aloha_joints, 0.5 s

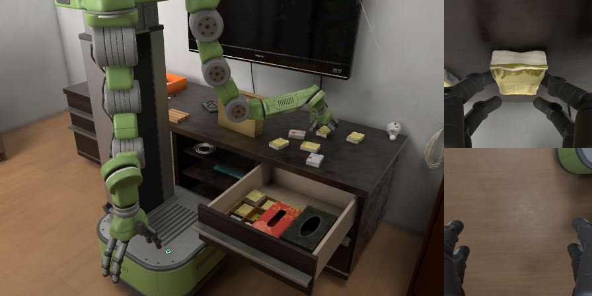R joints 42 -13 24 104 112 157 -20, 318 -415 545, 0 0 -100, 0 100 0, 126, tips 18 -74 147, 18 74 147, -18 74 147, -18 -74 147. L joints 44 11 5 86 129 85 108, 394 651 535, 5 64 -76, -100 8 0, 45, tips 18 31 146, 18 -31 147, -18 -29 146, -18 28 146. Torso joints 430. Base. Camera 951 -885 1271, -52 71 -47, 80 59 0
[0.771, 0.197, 0.079, 1.504, 2.247, 1.483, 1.891, 0.36, 0.018, 0.031, 0.146, 0.018, -0.031, 0.147, -0.018, -0.029, 0.146, -0.018, 0.028, 0.146, 0.741, -0.222, 0.426, 1.821, 1.958, 2.740, -0.354, 1.00, 0.018, -0.074, 0.147, 0.018, 0.074, 0.147, -0.018, 0.074, 0.147, -0.018, -0.074, 0.147, 0.430, 0.000, 0.000, 0.000]

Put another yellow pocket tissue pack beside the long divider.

[0.771, 0.198, 0.070, 1.492, 2.253, 1.461, 1.908, 0.47, 0.018, 0.039, 0.146, 0.018, -0.039, 0.147, -0.018, -0.039, 0.147, -0.018, 0.040, 0.146, 0.741, -0.222, 0.426, 1.821, 1.958, 2.740, -0.354, 1.00, 0.018, -0.074, 0.147, 0.018, 0.074, 0.147, -0.018, 0.074, 0.147, -0.018, -0.074, 0.147, 0.430, 0.000, 0.000, 0.000]
